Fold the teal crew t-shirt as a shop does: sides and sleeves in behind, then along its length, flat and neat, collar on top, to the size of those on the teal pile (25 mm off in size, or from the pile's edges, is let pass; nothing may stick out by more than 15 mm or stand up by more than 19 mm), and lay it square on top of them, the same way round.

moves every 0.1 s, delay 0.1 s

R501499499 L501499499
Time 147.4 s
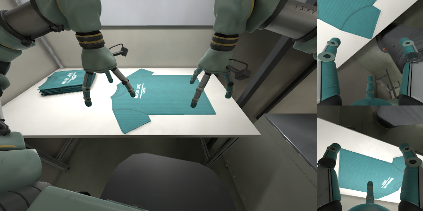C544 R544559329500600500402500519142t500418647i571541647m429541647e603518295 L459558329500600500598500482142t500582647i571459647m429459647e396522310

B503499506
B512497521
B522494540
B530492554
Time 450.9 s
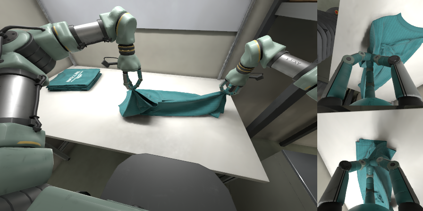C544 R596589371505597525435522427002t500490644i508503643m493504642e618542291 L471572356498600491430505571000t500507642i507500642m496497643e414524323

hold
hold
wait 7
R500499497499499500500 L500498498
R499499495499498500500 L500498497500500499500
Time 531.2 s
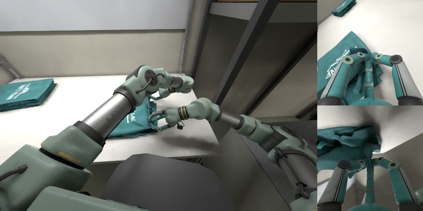C544 R493606330412547506469453417008t500486643i510506643m491505643e606586293 L487605386416547527527492596007t500515644i508495642m493494642e488548327

Rt500485504i514509504m484509504 L499499498t500513503i518490505m481492505
Rt500495502i507504502m493504502 Lt500505501i508496502m492496502
Ri502501501 Li502499501m498499501
Rt500497500i504502500m496502500 Lt500504500i503498500m497498500
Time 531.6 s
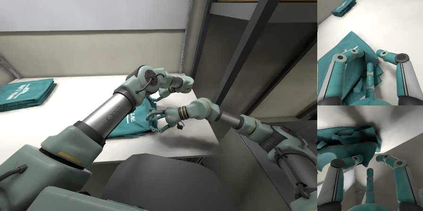C544 R493606330412547506469453417037t500474647i523513647m477513647e606586293 L487606386416547527527492596037t500526647i523487647m477487647e488548327

R502498499t500493499i506503500m494503500 L502498499t500507500i506497500m494497500
R507497500500500498500 L507497499499501499500
R517495500499500496500 L516495499498502497500
R526493500498501494500t500499500 L524493498496504495500
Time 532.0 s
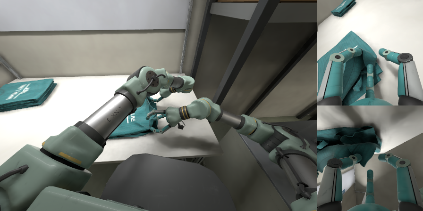C544 R496605330413548506469453417049t500467646i528516647m472516647e608585293 L489605386417548527527493596049t500533647i528484647m472484647e490549326

R532490500497502491500 L532490498492506492500
R535487500495503488500 L534488498489509490500e515502493
R532485500494503486500 L531486498486511490500e510498494
R527486501492504486500 L525486497485513490500
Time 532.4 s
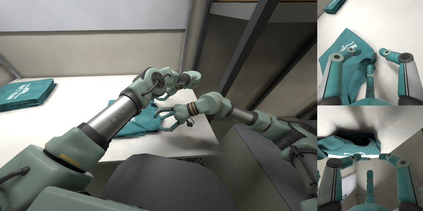C544 R507602331419559506461453421050t500467646i529516647m471516647e614576291 L501602386424559528535500594050t500533647i529484647m471484647e494548323

R521486501492505486500 L519486497484514491500
R516487500492506486500 L515487497483515492500
R511487500493506486500 L511487498483515492500
R507488499493507486500 L507487498483516492500
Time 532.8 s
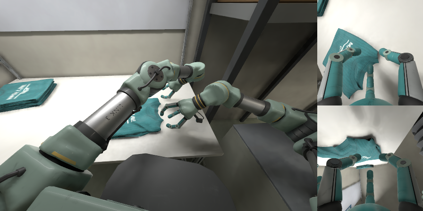C544 R514599331430571505449454428050t500467646i529516647m471516647e615565293 L507599386435571527551514585050t500533647i529484647m471484647e493543324

R502488500494507486500 L502487498484516492500
R499488499494507486500 L498487498484516491500
R497487500495506486500 L497488498485516491500
R497487499494506486500 L496488499485516490500
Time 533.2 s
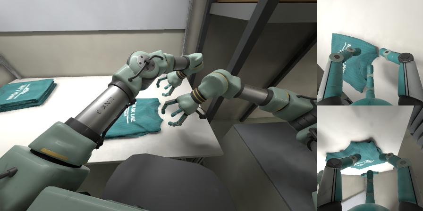C544 R515595331444583504435459436050t500467646i529516647m471516647e611555297 L509595385449583523569523569050t500533647i529484647m471484647e486536326

R497488499495506485500 L496488499485517491500
R496489499495507485500 L495488499486517490500
R495490499496507485500 L495490498486517490500
R495491499496507486500 L495491499487517490500
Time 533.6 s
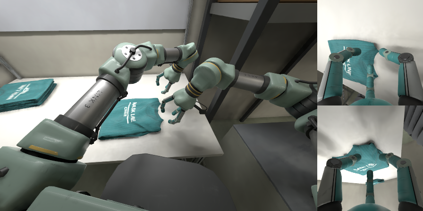C544 R514592331457590503425466443050t500467646i529516647m471516647e604545301 L508592385461590519582525552050t500533647i529484647m471484647e477532328

R495493499496507486500 L495493499488518491500
R495495499497507487500 L494495499488519491500
R493497499497507487500 L493497499489519491500
R491498499497507487500 L491499499489519490500
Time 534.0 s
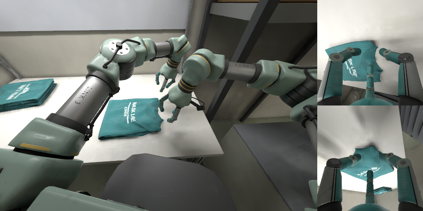C544 R513591331473596502416477451050t500467646i529516647m471516647e596537305 L507591385476596512594521527050t500533647i529484647m471484647e470531330

R489499499497507487500 L488500499490519490500
R486500499498508487500 L486501499491520490500
R484502499498508487500 L484501499492520490500
R483502499499508488500 L483502498492520490500
